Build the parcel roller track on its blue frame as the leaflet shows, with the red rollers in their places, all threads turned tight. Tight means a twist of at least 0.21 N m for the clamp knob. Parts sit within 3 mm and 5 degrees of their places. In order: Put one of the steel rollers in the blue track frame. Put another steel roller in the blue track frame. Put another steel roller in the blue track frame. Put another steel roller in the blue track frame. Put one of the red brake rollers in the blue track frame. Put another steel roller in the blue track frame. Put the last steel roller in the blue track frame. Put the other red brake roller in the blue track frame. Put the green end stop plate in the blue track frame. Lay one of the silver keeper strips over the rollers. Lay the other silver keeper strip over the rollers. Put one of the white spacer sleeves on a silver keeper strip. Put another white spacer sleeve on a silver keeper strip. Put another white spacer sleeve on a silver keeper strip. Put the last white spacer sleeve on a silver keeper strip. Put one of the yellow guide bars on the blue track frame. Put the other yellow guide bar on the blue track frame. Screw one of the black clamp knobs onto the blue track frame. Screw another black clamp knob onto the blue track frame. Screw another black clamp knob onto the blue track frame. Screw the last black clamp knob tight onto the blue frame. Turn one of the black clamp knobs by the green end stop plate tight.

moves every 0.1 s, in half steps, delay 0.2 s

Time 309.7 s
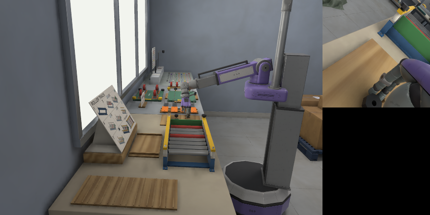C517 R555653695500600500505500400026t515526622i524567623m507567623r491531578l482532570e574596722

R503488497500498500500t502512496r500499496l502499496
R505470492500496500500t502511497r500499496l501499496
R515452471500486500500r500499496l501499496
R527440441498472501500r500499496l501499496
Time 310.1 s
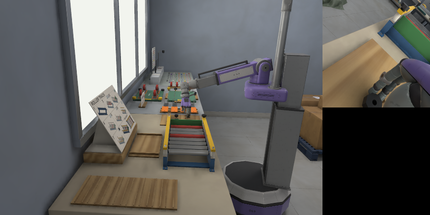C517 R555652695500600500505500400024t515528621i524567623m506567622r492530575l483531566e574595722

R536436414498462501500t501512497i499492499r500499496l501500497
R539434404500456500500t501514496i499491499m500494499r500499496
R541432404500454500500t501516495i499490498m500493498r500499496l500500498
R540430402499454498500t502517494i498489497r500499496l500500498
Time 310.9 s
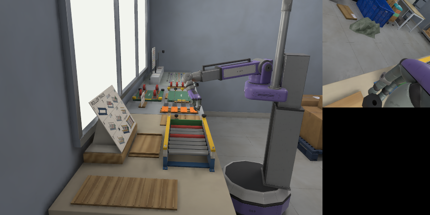C517 R567628664499600501551501414023t514528621i524567623m506566623r492528566l484530558e575575692

R515476467497484499500i499489497r500501498
R508488486
Rt502515495i499490498r500501498
hold
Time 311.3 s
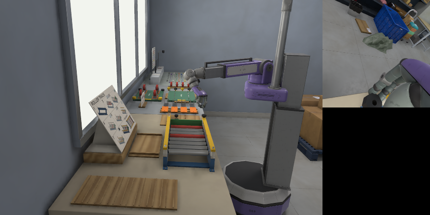C517 R572619651500600500567500426023t514528622i524567623m506566623r492528565l483531557e575568678

Rt503517494i498489498
hold
Rt502515495i498490498 B500505500
B499513500
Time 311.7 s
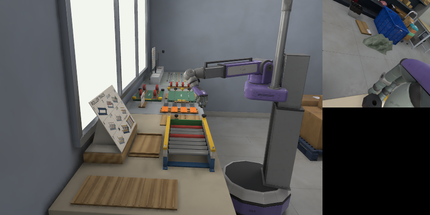C517 R573619651500600500568500426023t514528622i524567623m506566623r492529564l483531557e575567677

Rt502514496m500494498 B499523500
Rt502513496i499490498 B499531500
B498540500
Ri499491498m500495498 B498547500
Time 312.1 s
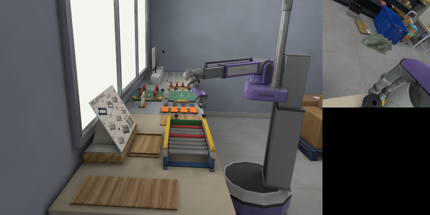C517 R571619646500600499568499426023t515528622i524567623m506566623r492529564l483531556e573568672

B498554499
Rt501513496 B497560499
B497562500
Rt502515495i498490498m500494498 B497565500
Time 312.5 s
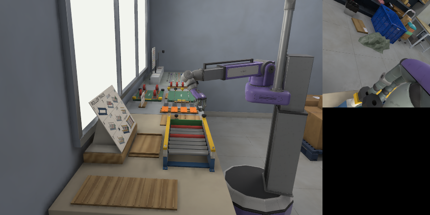C517 R566619628500600499568499426023t515528622i524567623m506566622r492529564l483531556e568567654

B497568500
B497567500
B497564500
B498561499
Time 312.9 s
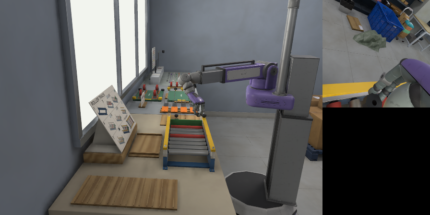C517 R558619601500600499568500426023t514528622i523567623m506566622r492529564l483531556e560567627

B498557499
B498552500
B498545500
B498536500
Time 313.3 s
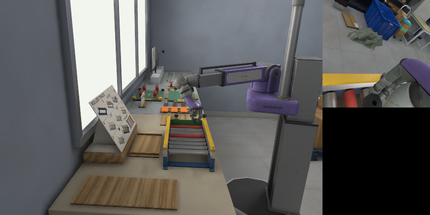C517 R550619576500600500567500426023t515528622i523567623m506566622r492529564l483531556e553567603

B498527500
B499518500
hold
hold
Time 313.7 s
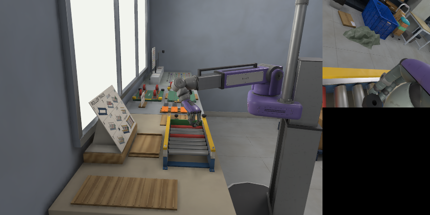C517 R546619560500600500567500426023t515528622i523567623m506566622r492529564l483531556e549567587

hold
hold
hold
hold
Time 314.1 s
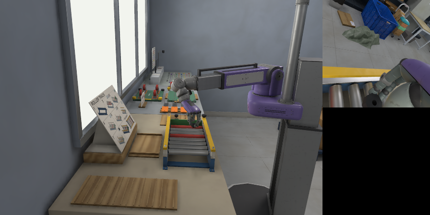C517 R546619559500600499567500426023t515528622i523567623m506566622r492529564l483531556e548567585

hold
R509498484500492500500
R516498464500482500500
R529496434500470500500t501514496
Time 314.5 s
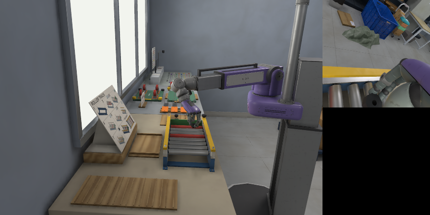C517 R545619559500600499567500426023t515528622i523567623m506566622r492529564l483531556e548567585

R536496414500462500500
R541496399500456500500
R544496396500452500500
R545496391497452499500
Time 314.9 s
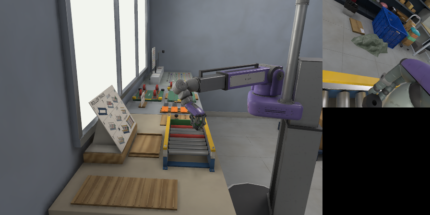C517 R550619546500600500580500440023t514528622i523567623m506566622r492529564l483531556e549567571

R544498394497452499500
R539498404499458498500
R535502421500464500500
R520512452498478501500
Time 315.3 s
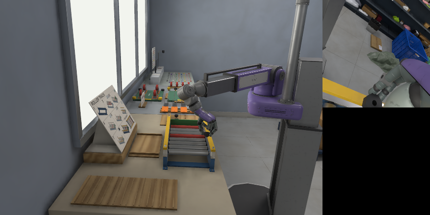C517 R559619525500600500595500470023t514528622i523567623m506566622r492529564l483531556e552567545

R510520481
R502516499
hold
R501500502500500500500
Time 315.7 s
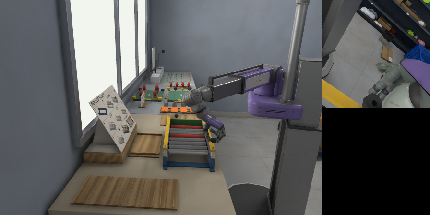C517 R563621513500600500599500487023t514528622i523567623m506566622r492529564l483531556e554569530

hold
Rt503513496i499491498m500495499
hold
hold
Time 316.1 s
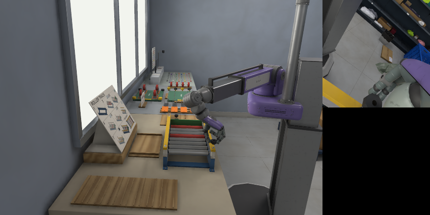C517 R563622513500600500599500487023t514528622i523567623m506566622r492529564l483531556e554570530

R499498503
Rt501513496
Rt501511497i499492499m501497499
Rt501509498i499493499m501498499
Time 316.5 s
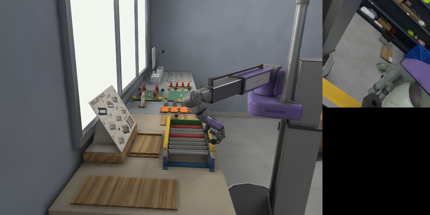C517 R563622513500600500599500487024t515528622i524567623m506566623r492529564l483531556e554570530

hold
Rt501507498i499494499
R501506502t501506498i499495499m500499499l501500502
R503518501501500497500i499496499r499501500
